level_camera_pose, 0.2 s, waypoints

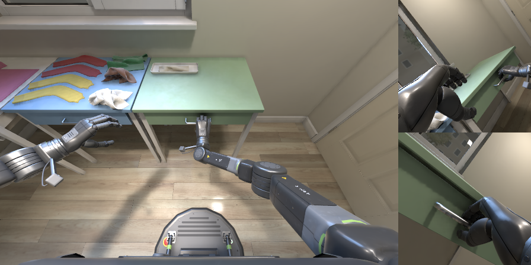R 5 624 516, 0 54 84, 0 -84 54, 10, tips 15 32 125, 21 58 125, 4 57 124, -12 60 122, -27 61 109. L -315 427 295, 44 74 51, -47 67 -57, 59, tips 15 -10 125, 21 -84 125, 4 -84 125, -13 -85 121, -27 -87 109. Base. Head 0 48. Camera 1291, 0 82 58, 100 0 0
R501656379500554584500416554010t500500500i500500500m500500500r500500500l500500500 L421607324544574551453567443059t500500500i500500500m500500500r500500500l500500500 B500500500 E500500

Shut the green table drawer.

R501656379500553585500415553026t500495500i499512501m500517502r500506500l499508500 E499500
